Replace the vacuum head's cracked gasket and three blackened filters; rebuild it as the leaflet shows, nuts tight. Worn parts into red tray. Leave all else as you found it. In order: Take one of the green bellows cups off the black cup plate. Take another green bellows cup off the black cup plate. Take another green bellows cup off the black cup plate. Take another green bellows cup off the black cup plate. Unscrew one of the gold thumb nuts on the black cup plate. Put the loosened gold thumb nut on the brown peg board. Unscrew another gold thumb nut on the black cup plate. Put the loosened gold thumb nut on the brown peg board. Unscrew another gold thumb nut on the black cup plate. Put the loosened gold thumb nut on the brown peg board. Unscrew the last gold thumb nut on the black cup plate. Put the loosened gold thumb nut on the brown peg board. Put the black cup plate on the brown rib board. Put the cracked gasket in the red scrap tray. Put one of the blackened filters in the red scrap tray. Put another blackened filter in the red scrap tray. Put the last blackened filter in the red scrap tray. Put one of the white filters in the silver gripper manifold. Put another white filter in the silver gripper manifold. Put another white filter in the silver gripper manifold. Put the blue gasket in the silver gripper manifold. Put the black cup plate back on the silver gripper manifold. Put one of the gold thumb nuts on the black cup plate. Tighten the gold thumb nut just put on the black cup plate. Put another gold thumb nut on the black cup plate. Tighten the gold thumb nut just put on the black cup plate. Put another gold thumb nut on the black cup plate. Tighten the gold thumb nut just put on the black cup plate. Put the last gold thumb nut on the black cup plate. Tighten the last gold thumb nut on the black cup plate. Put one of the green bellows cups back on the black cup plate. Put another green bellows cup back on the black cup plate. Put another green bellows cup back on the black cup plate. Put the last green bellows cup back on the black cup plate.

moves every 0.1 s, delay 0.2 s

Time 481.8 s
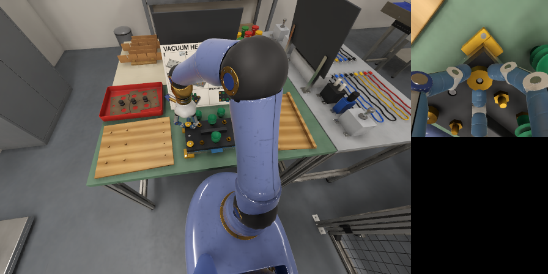C557 R481645360501600499597500524023t500481646i517510646m483510647e518538302 E491557

R500499500501557500500
R500499500500554501500
R499499500500535501500
hold
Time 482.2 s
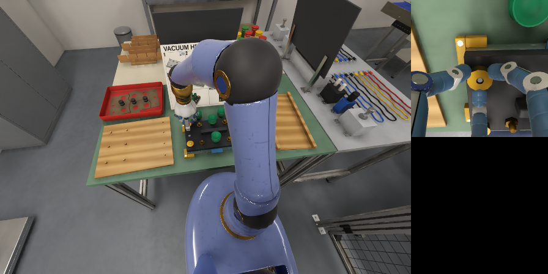C557 R481645360500600500581500442023t500481646i517510646m483510647e515538301 E491557

hold
hold
Rt500506497i491496496m508495496
R500499500500496500500t500499500i499500500m501500500
R500499500500491499500i501500500m499500500
